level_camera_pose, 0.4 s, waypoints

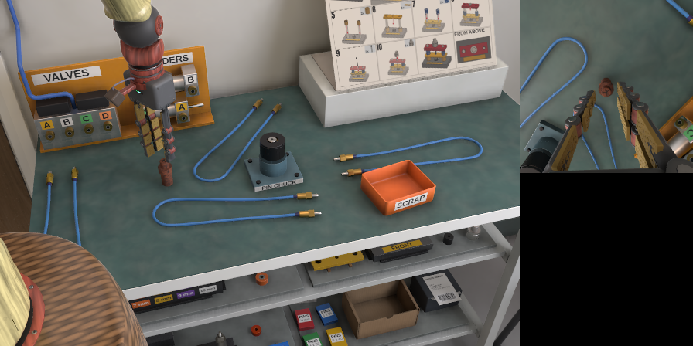R -229 703 936, 0 100 1, -77 -1 63, 36. Camera 1651, -2 64 77, 100 3 0
R443676484500600501423499563036

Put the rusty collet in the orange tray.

R443683484500600501423499564036
